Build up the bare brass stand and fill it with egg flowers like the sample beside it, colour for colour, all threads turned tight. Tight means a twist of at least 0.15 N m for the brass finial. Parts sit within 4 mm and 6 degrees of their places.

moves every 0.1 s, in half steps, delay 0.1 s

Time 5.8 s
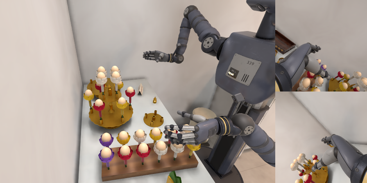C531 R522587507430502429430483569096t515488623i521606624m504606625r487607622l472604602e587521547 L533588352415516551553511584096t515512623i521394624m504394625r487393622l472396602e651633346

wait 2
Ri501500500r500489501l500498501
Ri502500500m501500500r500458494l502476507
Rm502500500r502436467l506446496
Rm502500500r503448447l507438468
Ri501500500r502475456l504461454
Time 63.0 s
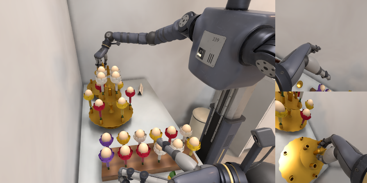C531 R436612517501600500433501425020t514529624i525564626m506564625r490541559l479540554e524561526 L505568302425516564566511574096t515512623i521394624m504394625r487393622l472396602e636560288

R500500500498586501500
R499500498499580503500e538490522
R499500498498580501500r500501499l500501499e526536496
R499500498500586500500e515556482
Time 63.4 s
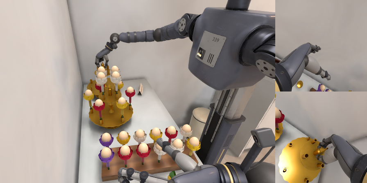C531 R436612516501600500402501478020t514529624i525563626m506564625r490541557l478541552e536556534 L505568302425516564566511574096t515512623i521394624m504394625r487393622l472396602e636560288

R500500500500592500500
R500500500500596500500t504515496r500501499
R498500501500598500500
R497500499502600499500
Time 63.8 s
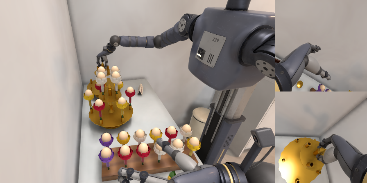C531 R436612516500600499410500544020t514529624i525563626m506564625r490542556l478541551e537567529 L505568302425516564566511574096t515512623i521394624m504394625r487393622l472396602e636560288

R497500499502596499500
R497500499502582499500e443524443
R497500499501560497500
R498500501499532498500
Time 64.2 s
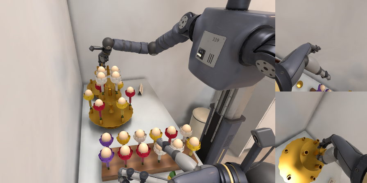C531 R436612516499600500455500589020t514528624i524563626m506563625r490543556l478541551e526576517 L505568302425516564566511574096t515512623i521394624m504394625r487393622l472396602e636560288

hold
hold
hold
R497500499501496497500t503510498i499495499m500497499
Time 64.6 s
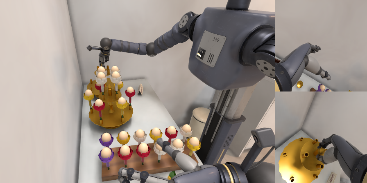C531 R436612516499600499462500593020t514528624i524563626m506563625r490543556l478541551e523576514 L505568302425516564566511574096t515512623i521394624m504394625r487393622l472396602e636560288

R497500499501492497500t501502500i500499500m500499500
R498500501499490498500t500499500i500501500m500501500
R500500500499486498500t500498500i500503500m500503500
R499500498500468500500t500497500i500504500m500504500
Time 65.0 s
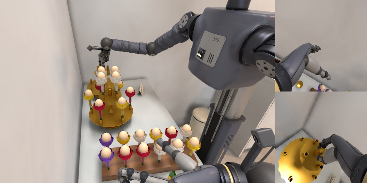C531 R436612517500600500457500590023t514526625i525564626m506564625r490543556l478541551e524576515 L505568302425516564566511574096t515512623i521394624m504394625r487393622l472396602e636560288

R500502500500448500500t500497500i500505500m500504500
R501500502499426498500
R501500502499412498500t500499500i500503500r500499502l500499501e550450561
R502500499498406501500t501501500m500501500r500499504l501497503
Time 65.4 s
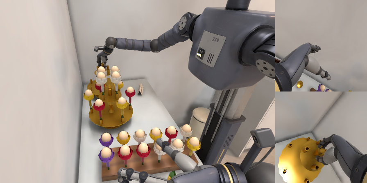C531 R435612516501600500423500563031t514523625i525569626m506568625r490543556l478541551e531572523 L505568302425516564566511574096t515512623i521394624m504394625r487393622l472396602e636560288

R502500499498404501500i499501499r500497505l501498505
R500498500498412501500i499500499r500499506l501499503
R498498501498420501500l500500502
R498500501500422500500r500500504l500500502
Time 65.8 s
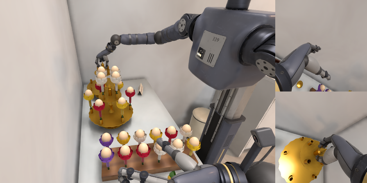C531 R436612516501600500400501501030t515524625i524570625m506569625r490540562l479539556e538561533 L505568302425516564566511574096t515512623i521394624m504394625r487393622l472396602e636560288

R498500501500424500500
R499500503500422500500r500500502
R501502502500416500500l501500502
R500500500498412501500r500500501
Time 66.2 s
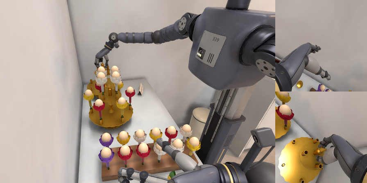C531 R436612517501600501416501446030t515524625i524570625m506569625r490540565l478539557e534560531 L505568302425516564566511574096t515512623i521394624m504394625r487393622l472396602e636560288

R499500498500408500500
R499500498500408500500l500500501
R499500498500418500500
R499500498500430500500
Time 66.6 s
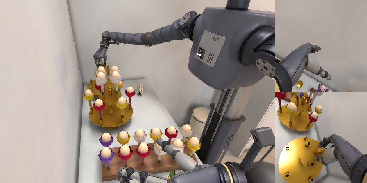C531 R435612516500600499467499406030t515524625i524570625m506569625r490540566l479539559e517561520 L505568302425516564566511574096t515512623i521394624m504394625r487393622l472396602e636560288

R502498499502456499500
hold
hold
R502500503
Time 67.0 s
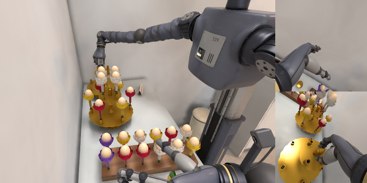C531 R435612516501600500492500400030t515524625i524570625m506569625r490540566l479539559e504554510 L505568302425516564566510574096t515512623i521394624m504394625r487393622l472396602e636560288

Rt500504499i500498500m500498500
Rt500507499i500496500m500495500
hold
Rt500499500i500496500m500495500
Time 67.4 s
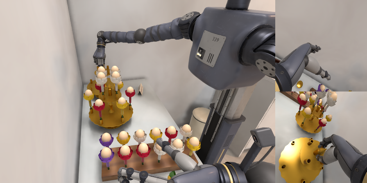C531 R436612516501600500492500400024t515527624i524567625m506566625r490540566l479539559e504554510 L505568302425516564566510574096t515512623i521394624m504394625r487393622l472396602e636560288

Ri500496500m500499500
R500500500t500499500i500496500
Rt501506499i500499500m500498499
Rt501511498i499497499m500495498r500500497l500500498
Rt501511497l501500497
R501502502500520500500i499495498m500494498
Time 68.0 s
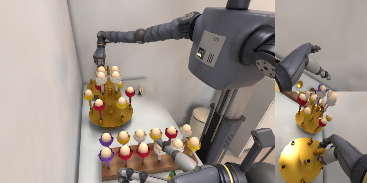C531 R436612516501600500492500400022t515528624i524565626m506564625r490540566l479539559e504554510 L505568302425516564566510574096t515512623i521394624m504394625r487393622l472396602e636560288

R500502500500548500500r500500497l501501497e571536560
R501500502501572502500t501511497i499494498
R502500503501586502500t501513497m499494498r500500497l500500498
R501500502498592501500t501514497i499493499m499493498r500500497l500500498
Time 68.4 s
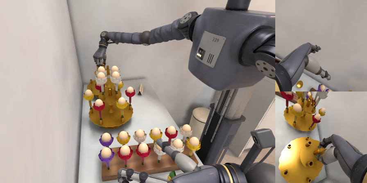C531 R436612516501600501462501408021t515528624i524564625m507563625r491540562l479540555e516560520 L505568302425516564566510574096t515512623i521394624m504394625r487393622l472396602e636560288

R501500502498592501500i499493498l500500498
R500500500500588500500r500501497l500501498
R499500498498582501500l500501498e544482527
R499500498499580503500e534520506
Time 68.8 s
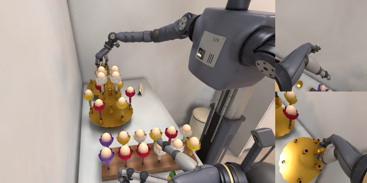C531 R436612517501600500413501451020t515529624i524565625m506564625r491540559l479540553e533556533 L505568302425516564566511574096t515512623i521394624m504394625r487393622l472396602e636560288

R499500498501584502500m500493497r499501499l500501499e522550487
R500500500500588500500
R498500501500594500500e490550471
R498500501500598500500r500501499
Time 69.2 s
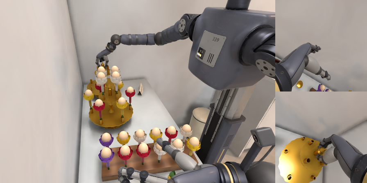C531 R436612516500600500400500502020t514529624i524564625m506563625r490541557l479541551e538563532 L505568302425516564566511574096t515512623i521394624m504394625r487393622l472396602e636560288

R498500501500600500500
R498500501500598500500
R497500499502588499500e442528441
R497500499502574499500
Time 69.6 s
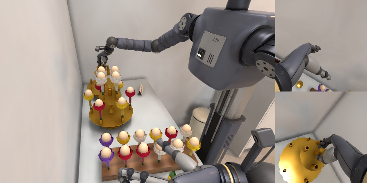C531 R436612516499600499432500574020t514528624i524564625m506563625r490542556l478541551e531574521 L505568302425516564566511574096t515512623i521394624m504394625r487393622l472396602e636560288

R498498501502546499500
hold
hold
R498500501499496498500t503513497i499496499m500494498r500501500
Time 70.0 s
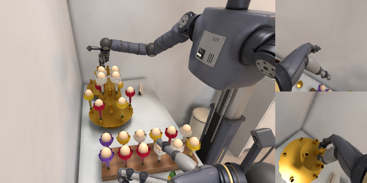C531 R436612516499600500462500593020t513528624i524563625m506563625r490542556l478541551e523577514 L505568302425516564566510574096t515512623i521394624m504394625r487393622l472396602e636560288

R498500501499492498500t501505499i500498500m500498499
R498500501500490500500t500499500i500501500m500501500r500499500
R498500501500486500500t500498500i500502500m500502500r500499500
R500500500500468500500t500497500i500503500m500503500
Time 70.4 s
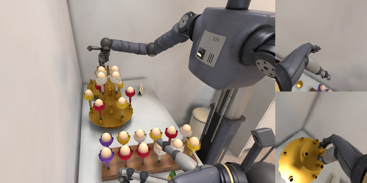C531 R436612516500600500458500591022t514527625i524564625m506564625r490543556l478541551e524576515 L505568302425516564566511574096t515512623i521394624m504394625r487393622l472396602e636560288

R500502500499448498500t500498500i500503500m500503500e536476546
R501500502499426498500t500498500i500501500
R501500502500410500500
R502498499498404501500m500502500r500500502l500499501
